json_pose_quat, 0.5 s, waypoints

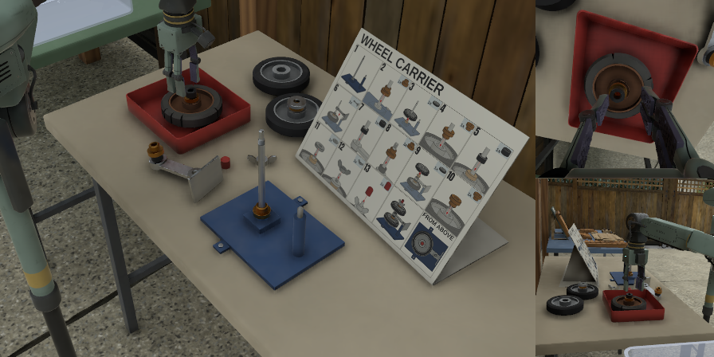R 606 -128 99, 1 0 -100, -100 10 -1, 48. Base. Camera -391 -926 915, 65 38 -66, 51 -86 0
{"arm": {"position": [0.606, -0.128, 0.099], "rotation": [0.003, -0.672, 0.741, -0.004], "gripper": 0.048}, "base": [0.000, 0.000, 0.000]}

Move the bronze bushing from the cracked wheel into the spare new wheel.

{"arm": {"position": [0.619, -0.129, 0.091], "rotation": [0.000, -0.672, 0.741, 0.001]}}
